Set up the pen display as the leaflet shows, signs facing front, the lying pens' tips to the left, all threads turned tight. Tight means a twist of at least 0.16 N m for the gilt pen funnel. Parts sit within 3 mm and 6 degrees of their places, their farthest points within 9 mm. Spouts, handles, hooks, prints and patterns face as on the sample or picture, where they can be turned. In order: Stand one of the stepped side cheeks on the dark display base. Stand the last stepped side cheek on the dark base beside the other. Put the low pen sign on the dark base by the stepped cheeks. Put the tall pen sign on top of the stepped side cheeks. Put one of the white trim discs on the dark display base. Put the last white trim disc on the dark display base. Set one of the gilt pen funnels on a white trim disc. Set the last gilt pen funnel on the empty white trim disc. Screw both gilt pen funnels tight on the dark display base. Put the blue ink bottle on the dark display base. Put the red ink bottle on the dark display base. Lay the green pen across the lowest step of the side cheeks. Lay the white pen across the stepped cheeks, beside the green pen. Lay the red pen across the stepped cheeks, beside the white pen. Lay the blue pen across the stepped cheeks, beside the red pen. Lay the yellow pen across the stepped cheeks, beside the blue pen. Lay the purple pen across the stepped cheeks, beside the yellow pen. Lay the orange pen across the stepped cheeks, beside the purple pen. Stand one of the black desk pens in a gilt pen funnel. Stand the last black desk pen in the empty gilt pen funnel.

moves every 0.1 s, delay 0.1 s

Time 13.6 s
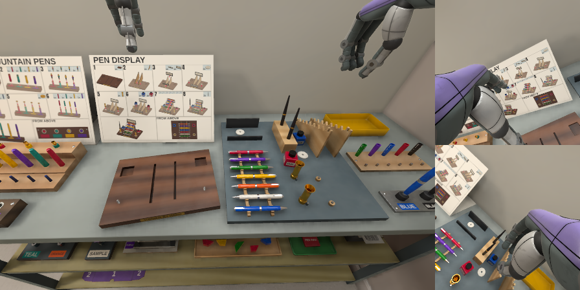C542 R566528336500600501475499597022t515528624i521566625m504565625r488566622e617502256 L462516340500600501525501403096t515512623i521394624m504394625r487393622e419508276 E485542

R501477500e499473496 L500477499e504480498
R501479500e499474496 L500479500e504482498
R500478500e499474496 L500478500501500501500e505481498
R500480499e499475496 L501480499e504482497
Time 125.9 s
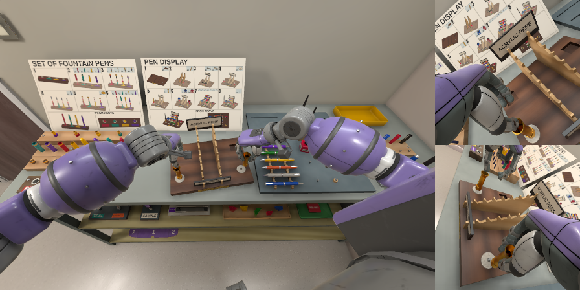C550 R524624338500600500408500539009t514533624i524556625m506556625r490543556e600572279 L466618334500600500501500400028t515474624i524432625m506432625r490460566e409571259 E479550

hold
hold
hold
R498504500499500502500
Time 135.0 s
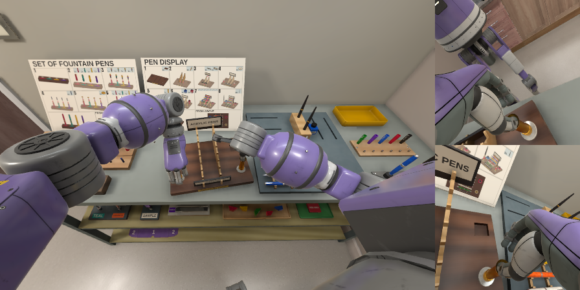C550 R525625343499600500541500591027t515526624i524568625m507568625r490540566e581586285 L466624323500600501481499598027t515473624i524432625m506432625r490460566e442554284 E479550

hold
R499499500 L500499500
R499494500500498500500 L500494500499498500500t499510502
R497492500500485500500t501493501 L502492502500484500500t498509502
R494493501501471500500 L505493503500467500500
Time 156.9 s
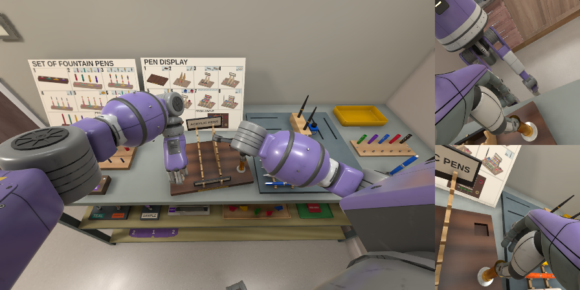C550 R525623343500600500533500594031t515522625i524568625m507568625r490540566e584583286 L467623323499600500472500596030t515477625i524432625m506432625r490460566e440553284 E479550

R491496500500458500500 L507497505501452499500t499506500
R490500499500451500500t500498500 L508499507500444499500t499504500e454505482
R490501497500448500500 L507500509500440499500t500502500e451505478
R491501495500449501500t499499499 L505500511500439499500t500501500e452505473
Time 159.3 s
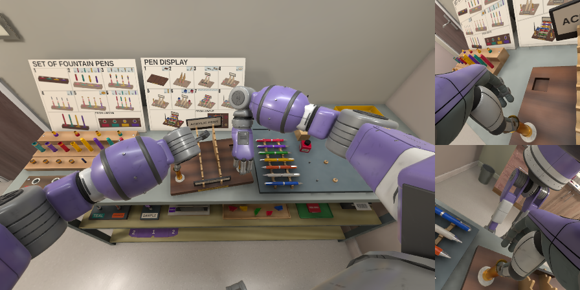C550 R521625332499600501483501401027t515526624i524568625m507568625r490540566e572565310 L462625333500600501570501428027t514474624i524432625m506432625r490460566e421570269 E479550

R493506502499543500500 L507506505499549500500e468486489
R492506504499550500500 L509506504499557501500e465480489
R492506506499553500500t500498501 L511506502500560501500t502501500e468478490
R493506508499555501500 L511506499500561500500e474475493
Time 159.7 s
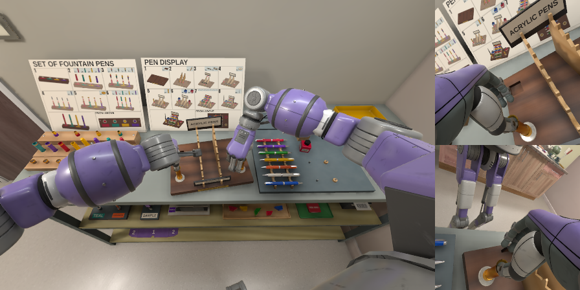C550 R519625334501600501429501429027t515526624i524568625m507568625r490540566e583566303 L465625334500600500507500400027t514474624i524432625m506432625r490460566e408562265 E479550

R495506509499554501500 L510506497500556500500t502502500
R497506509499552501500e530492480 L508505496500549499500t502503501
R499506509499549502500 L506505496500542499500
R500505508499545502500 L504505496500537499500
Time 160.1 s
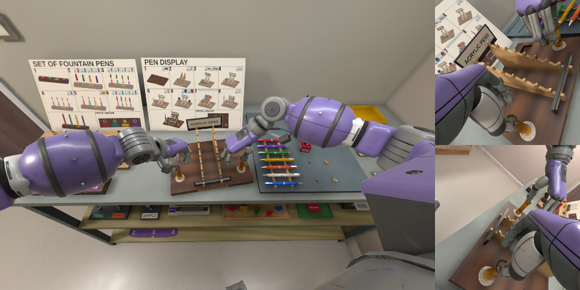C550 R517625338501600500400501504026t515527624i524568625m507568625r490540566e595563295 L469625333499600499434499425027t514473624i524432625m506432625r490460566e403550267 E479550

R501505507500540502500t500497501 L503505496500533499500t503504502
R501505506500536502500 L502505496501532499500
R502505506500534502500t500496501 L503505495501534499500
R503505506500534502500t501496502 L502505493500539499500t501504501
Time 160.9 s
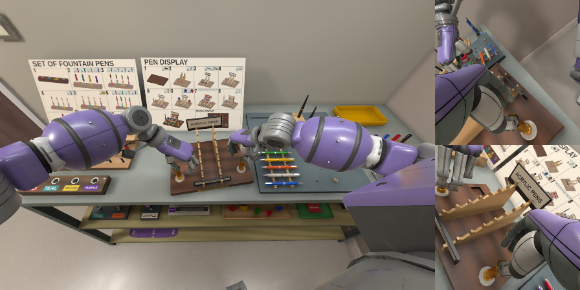C550 R520625343501600499451501587026t515527625i524568625m507568625r490540566e598569287 L471625327499600501405499530026t515473624i524432625m506432625r490460566e418555276 E479550

R510505503501553501500 L494505491499561499500e553498525
R510505501501553501500 L492505492499560499500t501507501e553499520
R509505499501548501500 L490505494499555500500t500507501e547501513
R507505498500539500500t501493500 L491505497499544500500
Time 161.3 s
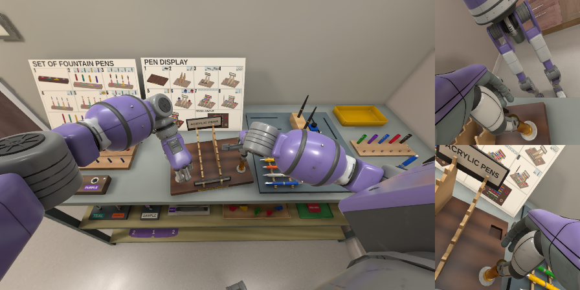C550 R524625343499600500520500598027t515526625i524568625m507568625r490540566e586582285 L468625323500600501458499591027t515473624i524432625m506432625r490460566e437553284 E479550

R504505498500525500500 L495504498499528500500
L498504500t500508501
Rt500493501
hold
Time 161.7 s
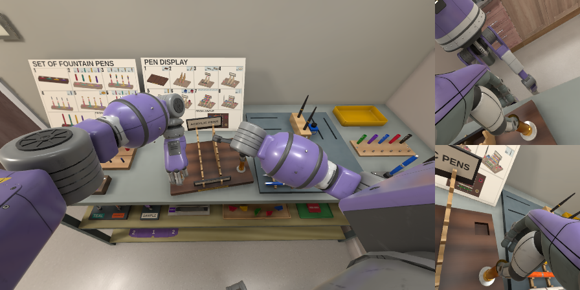C550 R525625343499600500541501591027t515526624i524568625m507568625r490540566e581586285 L467625323500600501481499598027t516474624i524432625m506432625r490460566e442553285 E479550

R499503499t500493502 Lt500508502
R500499499 L499499500
R499494499501498500500t500492502 L500494500499498499500t500509502
R496492501501486500500 L503492502500483499500t500508501
R493492501500471500500 L506493503500466500500
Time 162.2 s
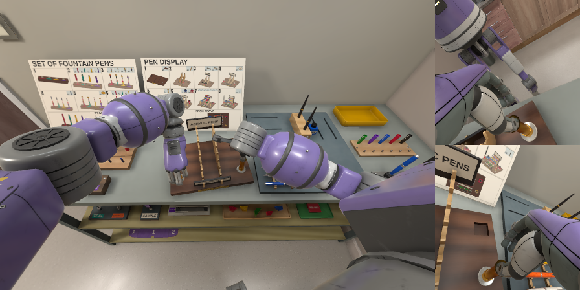C550 R525624343500600500538500593029t515524625i524568625m507568625r490540566e583584285 L467623322500600500478500597030t515477625i524432625m506432625r490460566e439552284 E479550

R492496500500458500500t500496500 L507497505500452499500
R491500499500451500500e536466501 L508499507500444499500t500503500e456506482
R490501497500449500500t500500499e532463504 L506500510500440499500t500501500e451505477
R491501495500449500500t500500499 L504500511500438499500t500500499e451504473
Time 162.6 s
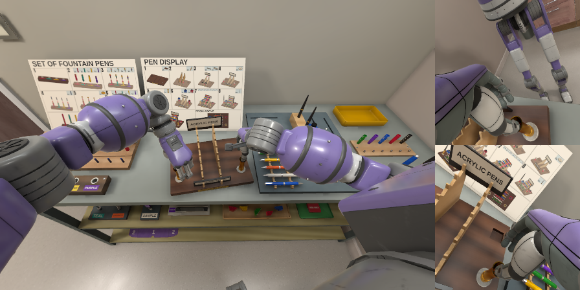C550 R521622343501600500477501597032t515521625i524568625m507568625r490540566e596572286 L470622325498600500420499559033t515479625i524432625m506432625r490460566e422555278 E479550

R492500494500453501500t500501499 L502500511501440499500e456503472
R494500495500458501500t499501500 L501500510501444498500t501500500e463498475
R496500495500462501500 L499500509501449498500t500499500
R497500495500465501500t500502500 L498500508501456498500t500498500
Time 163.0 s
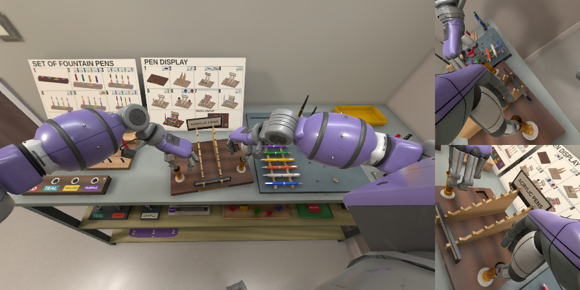C550 R518622340501600500418501557030t515523624i524568625m507568625r490540566e601562289 L471622330499600500404498472031t515478624i524432625m506432625r490460566e407554268 E479550

R497500495500466501500t500502500 L497499507501462499500t500497500
R498501494500465500500 L497500505500466499500
R499501493500462500500 L497500504500468499500
R500501492500459500500 L496501504500468499500
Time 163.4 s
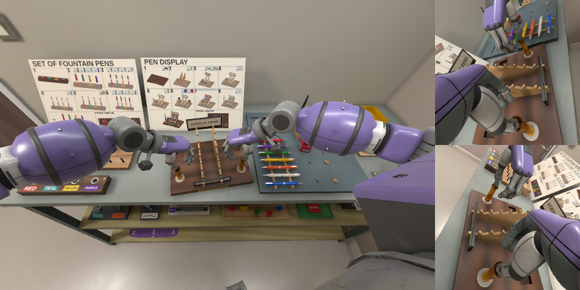C550 R517622338500600500401500517028t515525624i524568625m507568625r490540566e598560293 L469622332499600500426499432029t515475624i524432625m506432625r490460566e402551265 E479550

R500500491500454500500 L494501504500462500500
R502500491500450499500 L492501504500455500500
R504500492500447499500 L490500504501447500500
R506501493500447499500 L489500502501443500500e521525505
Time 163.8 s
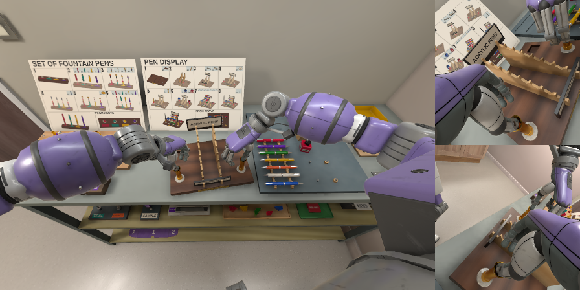C550 R518622335500600501413500451028t515525624i524568625m507568625r490540566e588564301 L467622333500600499476499403028t515475624i524432625m506432625r490460566e405560262 E479550

R508502493500447499500 L489501499500439501500e529522511
R509503495500448499500 L489502497500439501500e536521515
R509503497500453499500 L492503495500446501500e536519513
R508504499500462498500 L494505493500456501500e532515510
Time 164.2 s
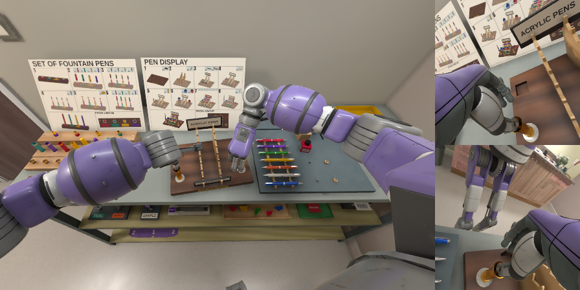C550 R521623332498600500470499405028t515525624i524568625m507568625r490540566e575564308 L462622333501600500558500418028t515475624i524432625m506432625r490460566e417569267 E479550

R505508500500477498500 L497508495500473501500
R501512500500494499500 L499512498499493501500
R497510500500514500500 L502510502499516501500
R495507500500530500500 L505506504499535500500
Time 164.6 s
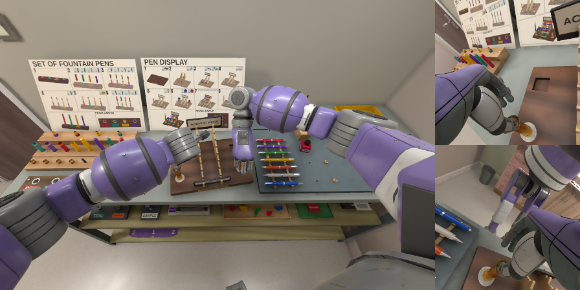C550 R522625332499600500494500400026t516527624i524568625m507568625r490540566e572565309 L461625333500600501578500438027t514474624i524432625m506432625r490460566e421571268 E479550

R493507502499543500500 L507506505499549500500e467486490
R491507504499551500500 L509506504499558501500e464480489
R492506506499554500500t499498501 L511506502500561501500t502502501e467477489
R493506507499553501500 L511506500500560500500e475476493
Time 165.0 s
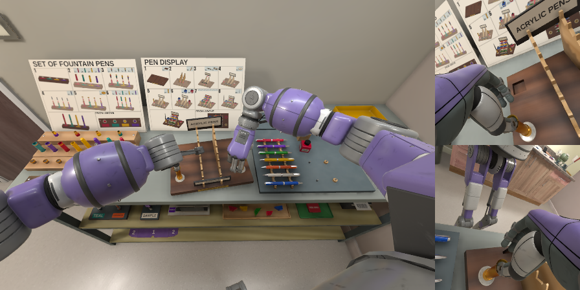C550 R519625334500600501436501423027t515526624i524568625m507568625r490540566e583566303 L465625334500600500517500401027t514473624i524432625m506432625r490460566e408562265 E479550

R495506509499553501500t500498501 L509506497500556500500t502503501e482474499
R497506510499552501500 L508506496500549499500
R499506510499549502500 L506505496500542499500
R500506508499544502500t500497501 L504505496500535499500t502504501
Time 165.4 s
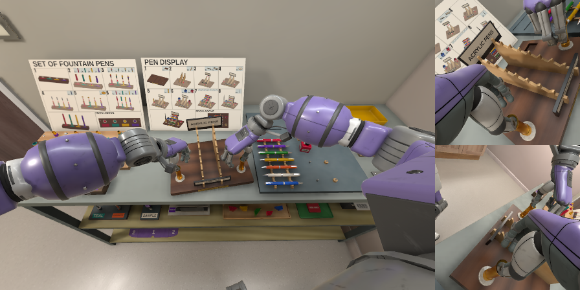C550 R517625338501600501400501496027t515527624i524568625m507568625r490540566e595564295 L469625333499600499438499421026t514473624i524432625m506432625r490460566e404550267 E479550

R501506507499540502500 L503505496500532500500t503504501
R502505506500536502500t500496501 L502505496500532500500
R503505506500534502500 L502505494500535499500t502505501
R503505505500534502500 L502505493500539499500
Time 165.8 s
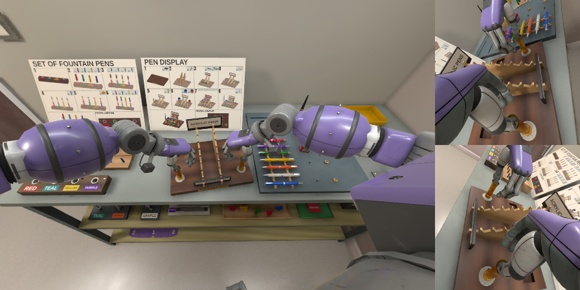C550 R518625340501600500409501542026t515527624i524568625m507568625r490540566e599563290 L470625331499600500412499452027t516473624i524432625m506432625r490460566e406550269 E479550

R504505505500536502500t501495501 L502505491500546499500
R506505505500540501500 L500505489500553499500
R508505505500546501500 L498505488500559499500t500506502e541506523
R509505504500550501500e483530490 L496505488499561499500t500507502e548500526
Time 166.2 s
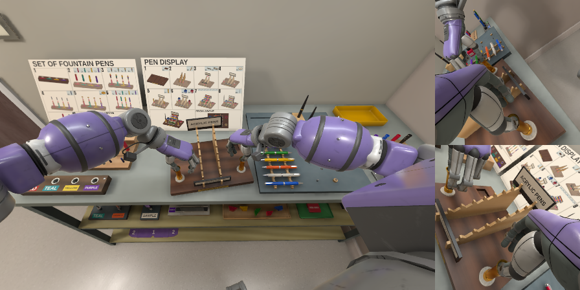C550 R520625342501600499444501583026t515527624i524568625m507568625r490540566e598570286 L471625327499600501402499519026t516473624i524432625m506432625r490460566e418555276 E479550

R510505503501552501500t501494501e475533492 L493505490499561499500e553498525
R510505501501554501500e468536494 L491505492499561499500e554498521
R509505499501547500500 L491505495499553500500t500507501e546501513
R507505498500539500500t501493501 L492505496499545500500
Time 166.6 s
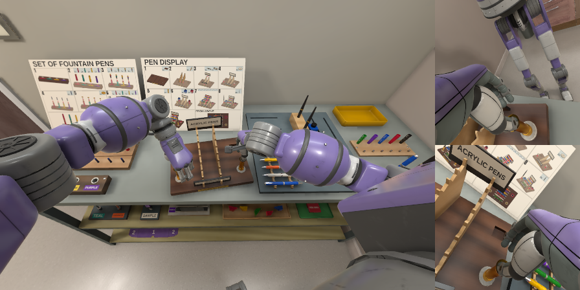C550 R523626344499600500514501599026t515527624i524568625m507568625r490540566e586583284 L468625324500600501451499587026t516473625i524432625m506432625r490460566e438553284 E479550

R504504498500524500500 L495505498499527500500t500508501
L497505500499511500500t500508501
Rt501492502
hold
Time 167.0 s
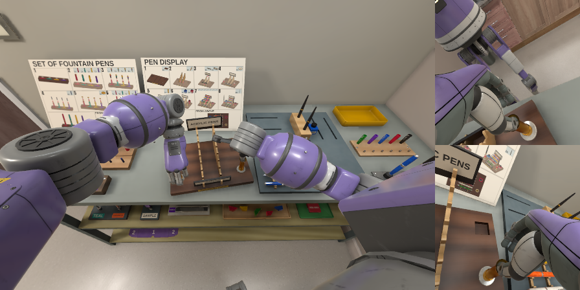C550 R525626343500600499541501591027t515526624i524568625m507568625r490540566e581587284 L466625323500600501481499598027t515473624i524432625m506432625r490460566e442553285 E479550

Rt500492502 L500504500t500509501
R500499499 L500499500
R499494499501498500500 L500494500499497499500
R496492501501486500500 L502492502500483499500t499508501
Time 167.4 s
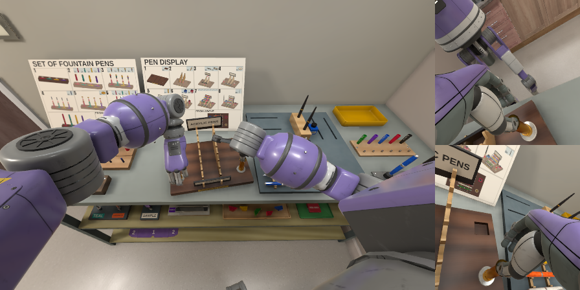C550 R525625342500600499541501591028t516525625i524568625m507568625r490540566e581586284 L467624322499600500481500598029t515475624i524432625m506432625r490460566e441553284 E479550

R494493501501471500500 L505493503500466500500
R492497500500458500500 L508496505500452500500
R490499499500450500500 L508499507500442499500t501503500e456506482
R489500497500448501500t499498499 L507500510500439499500t501501500e450506476
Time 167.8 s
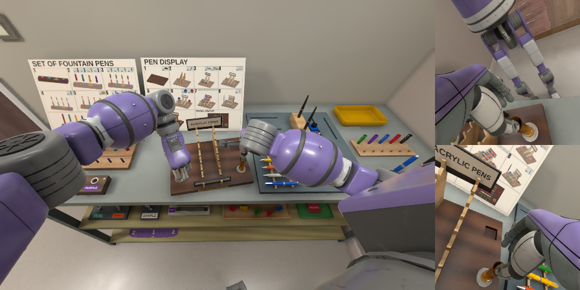C550 R522623343501600500496500600032t515521626i524568625m507568625r490540566e593577284 L469622324499600500434499575033t514480625i524432625m506432625r490460566e427554280 E479550

R490501496500449501500t499499499 L504500511500439499500t501500500e452506473
R493501495500454500500t499500499 L502501510501442498500t501499500e456504472
R495500495500457501500 L500499511501443498500t501499500e462497474
R496500494500462501500t500502499 L499500509501450498500t501499500
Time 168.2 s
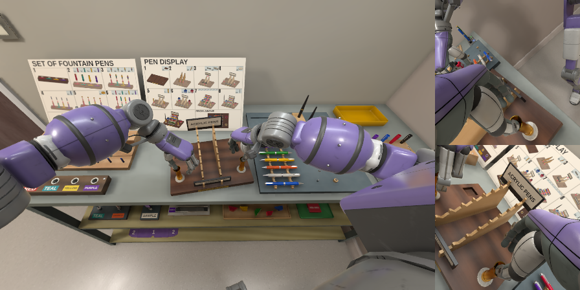C550 R519622341501600500431501573031t515522625i524568625m507568625r490540566e600564288 L471622328498600500400498498031t515478625i524432625m506432625r490460566e410555269 E479550

R497500495500465501500t500503500 L498500508501457499500t500498500
R497500495500466500500 L498500506501462499500t500497500
R498501494500466500500 L497500505500467499500
R499501492499462500500 L496500504500468499500
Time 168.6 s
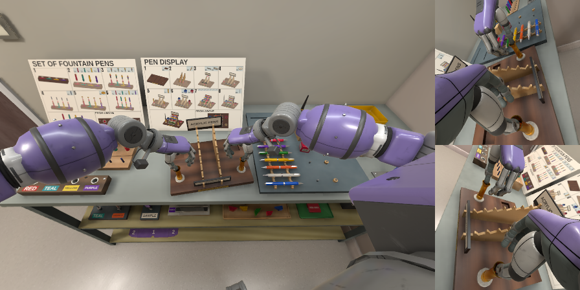C550 R517622339500600500403500524028t515525624i524568625m507568625r490540566e599561292 L470622332499600500422499437029t515475625i524432625m506432625r490460566e403551265 E479550

R500501492499458500500 L496500504500467499500
R501500491500454500500 L495501504500462500500
R502501491500450500500 L492501504500456500500
R504501491500447500500 L490500503501447500500
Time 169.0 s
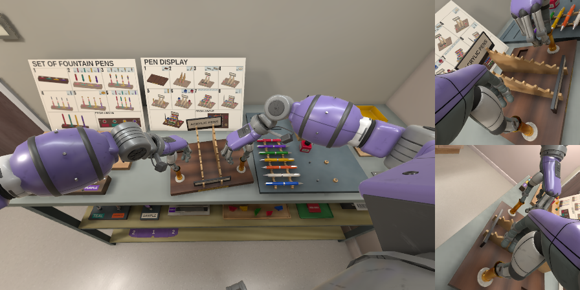C550 R518622336500600500405500468028t515525625i524568625m507568625r490540566e590564298 L468622333500600499458499409028t515475625i524432625m506432625r490460566e403557263 E479550

R506501492500447499500 L488500502501442500500e521526504
R508501494501448499500 L489501500501440500500e529523511
R509503496500449499500 L490503497500440501500e536521515
R509504497500454499500 L492504494499446501500e537519514
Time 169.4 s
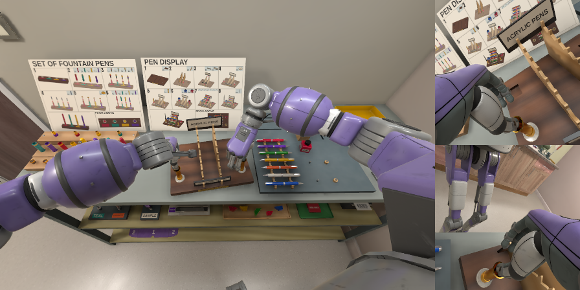C550 R520623332499600500454500411028t515525625i524568625m507568625r490540566e577565307 L463622333501600500540500408028t515475625i524432625m506432625r490460566e414567266 E479550

R507504499501462498500e480495512 L494504494499456501500e533515511
R504508499501477498500e488495508 L497508495500474501500e522510506
R501511500500494499500e495498504 L499512498500493501500
R497509500500514500500e504501498 L502510502499516501500
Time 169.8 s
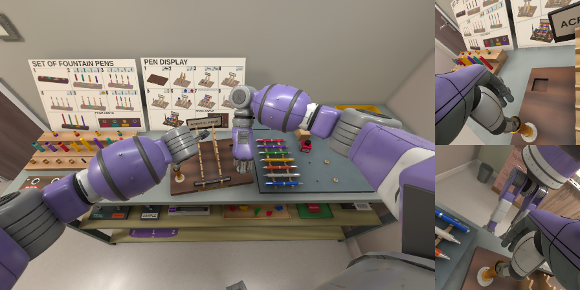C550 R522625332500600500497500400027t515526624i524568625m507568625r490540566e572563310 L461625332500600501580500440028t515474625i524432625m506432625r490460566e422572268 E479550

R495507501500530500500 L505506504499534501500t500501500
R492507502499542500500 L507506505499548501500
R491506504499550500500 L509506504499557500500e465482487
R492506506499553501500 L510506502499561500500t501502500e467477489
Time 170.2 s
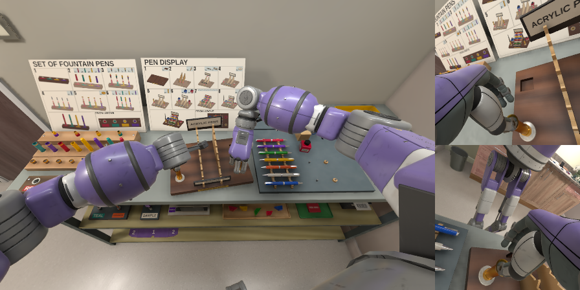C550 R519625333500600501445501417027t515526624i524568625m507568625r490540566e580564306 L464625334500600500529500404027t514473624i524432625m506432625r490460566e411566265 E479550

R493506507499554501500 L510505499500561500500e473474494
R495506509499555501500t499498501 L510505497500557500500t501503501e481473500
R497506509499553502500 L508505496500550499500e491472506
R499506509499548502500 L506505496500541499500t502504502
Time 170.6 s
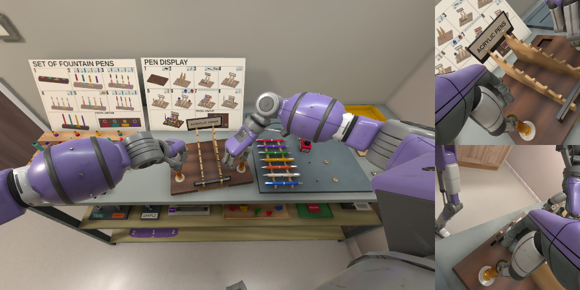C550 R517625336501600501405502470027t515526624i524568625m507568625r490540566e593562298 L468625333499600499458499409026t514472623i524432625m506432625r490460566e404554265 E479550

R500506508499544502500t500497501 L504505497501536499500t502505502
R501506507499541502500 L503505496500533499500t502505501
R502505506500536502500t500496501 L502505496500531500500t502505501
R503505506500534502500 L503505495500535500500t502506501
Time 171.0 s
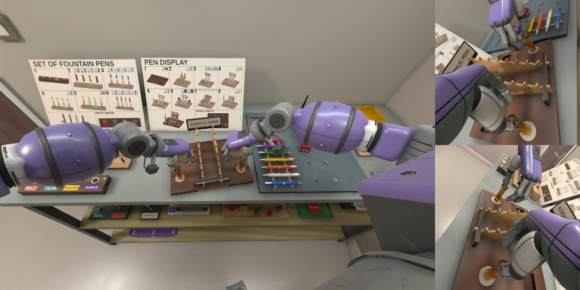C550 R517626340501600500405501530026t514527624i524568625m507568625r490540566e599560293 L470625332499600499419499441026t515473624i524432625m506432625r490460566e405549269 E479550

R503505506500535502500 L502505492500540499500
R505505506500537501500t501495501 L501505490500547499500t500506501
R506505505500540501500 L500505489500553499500
R507505505500545501500 L498505489499558499500t500507502e540506524
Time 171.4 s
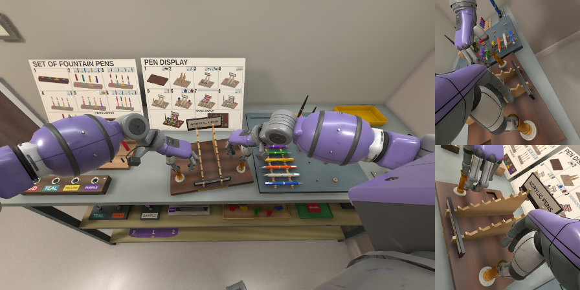C550 R519626342501600500432501573026t515527624i524568625m507568625r490540566e599565289 L471625329499600500400499498026t516473624i524432625m506432625r490460566e414555273 E479550

R509505504500550501500 L496505489499561499500t500508502e547500527
R510505503501553501500t501494501e475539489 L493505490499563499500e553497525
R510504501501553501500 L491505492499560499500e553497520
R509504499501548501500 L490505494499554499500t500508501e547499513
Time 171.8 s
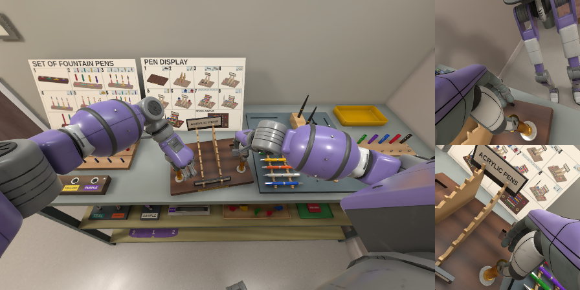C550 R522625343500600499496501600026t515527624i524568625m507568625r490540566e590579286 L469625324499600501434499575027t516474625i524432625m506432625r490460566e433553283 E479550

R508504498501539500500t501493501 L491505496499545500500e535502507
R504504498500523500500t501493501 L494505498499527500500e521503503
R501504499500510500500t500493502 Lt500508501e511503501
hold
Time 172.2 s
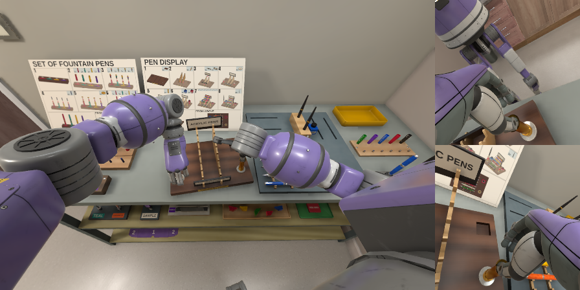C550 R525626343499600500540501591027t515527624i524568625m507568625r490540566e582585285 L466625323500600501480499598027t515474625i524432625m506432625r490460566e442553285 E479550

Lt500508501
R500504499t500492501 L499504501
R500499499 L499499501
R499495500500498500500t500492501 L500494501499498499500t500509501
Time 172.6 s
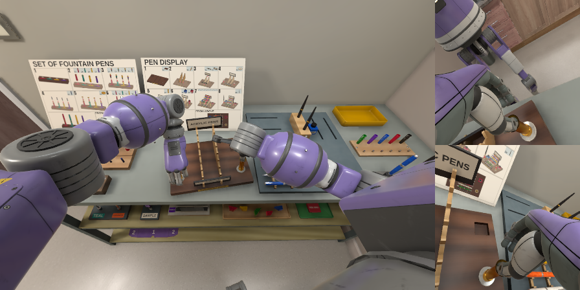C550 R525625343500600500541501591027t516526625i524568625m507568625r490540566e582585285 L466625323499600501481499598028t515474624i524432625m506432625r490460566e442553285 E479550

R496492501501485500500 L503491502499484499500
R493492501501471500500 L506492503500467499500
R492496500500459500500 L508496504500452500500t500505500
R490500499500451500500t500498500 L508499507500443499500e454507482
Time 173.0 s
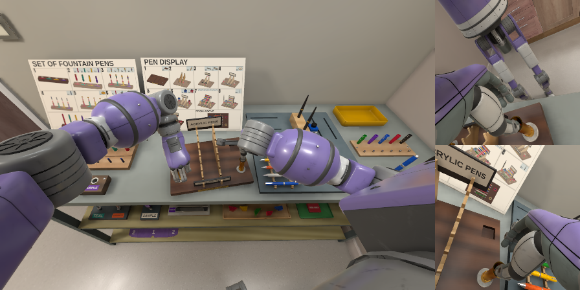C550 R523623343500600500504500600032t515521625i524568625m507568625r490540566e590579286 L469622324499600500442499581033t514480625i524432625m506432625r490460566e432554282 E479550

R490501497500448500500t500499499 L506501509501440499500t501501500e450506477
R491501495500449500500t499500499 L504501510501439499500t501499500e451506473
R493500495500453501500t499500500 L502500511500440498500t501499500e456503472
R494500495500458501500 L500500511500444498500t501499500
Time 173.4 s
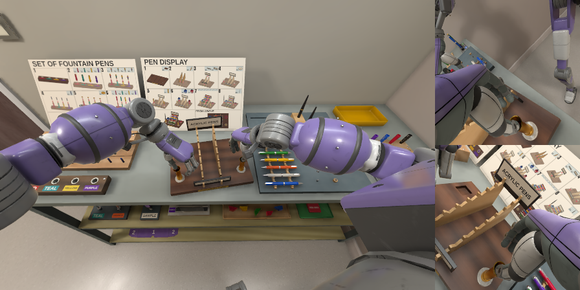C550 R519623342501600500437501578031t515522624i524568625m507568625r490540566e600565288 L471622328498600500400498509032t514478625i524432625m506432625r490460566e413556272 E479550

R496500495500462501500t500501500 L499500510501449499500t501499500
R497500495500466501500t500502499 L498499508501457499500t501499500
R498501494500467500500t500503499 L498499506501463498500t500498500
R498501494500466500500t500502500 L497500505501467498500t500497500
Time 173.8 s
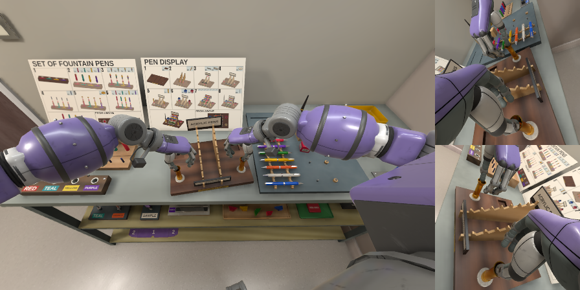C550 R518622339500600501407500535029t515524624i524568625m507568625r490540566e600560291 L470622331499600500416499446030t515477625i524432625m506432625r490460566e404553266 E479550

R498501493499463500500 L496501504500468499500t500498500
R499500492499459500500 L496500504500466500500
R501501491500454500500 L495501504500461500500
R503501491500449500500 L492501504500455500500
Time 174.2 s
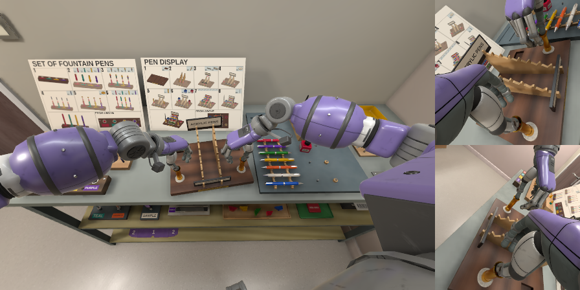C550 R517623336500600500402500478028t515525624i524568625m507568625r490540566e594562297 L468622333500600499452499412028t515475625i524432625m506432625r490460566e402555263 E479550

R504501491500447499500 L490500503500448500500e513525498
R506500492500446499500 L489500502501442500500e521524505
R508501494500448499500 L489501500501440501500e529523511
R509503495500448499500 L489503497500440501500e536523513
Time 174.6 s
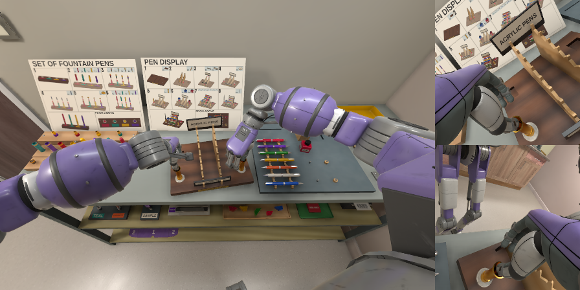C550 R520623332499600500453499412028t515525624i524568625m507568625r490540566e581564305 L463622333501600500540500408028t515475625i524432625m506432625r490460566e410565264 E479550

R509504497500452499500 L491503494500445501500e537520513
R508504499500462499500 L494505494500456501500e532515510
R505508499501478499500 L497511495499474501500
R501511500501494499500 L499516498499492501500
